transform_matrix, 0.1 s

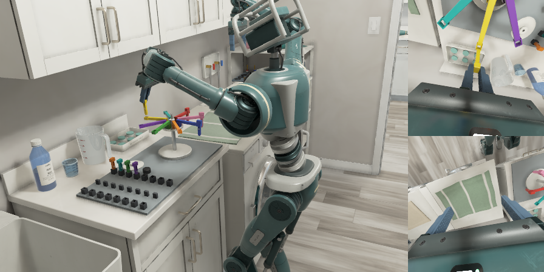R 346 -331 419, 0 0 -100, 0 100 0, 110. L 589 109 252, 38 3 -92, -8 100 0, 13. Base. Camera -471 1254 680, 51 -77 -37, -85 -53 -6
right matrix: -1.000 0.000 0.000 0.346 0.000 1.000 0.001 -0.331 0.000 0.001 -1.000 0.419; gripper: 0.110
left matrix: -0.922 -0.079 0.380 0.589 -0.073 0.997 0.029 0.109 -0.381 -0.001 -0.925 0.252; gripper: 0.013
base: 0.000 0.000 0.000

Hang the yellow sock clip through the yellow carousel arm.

left matrix: -0.922 -0.078 0.379 0.589 -0.073 0.997 0.029 0.110 -0.381 -0.001 -0.925 0.250; gripper: 0.000
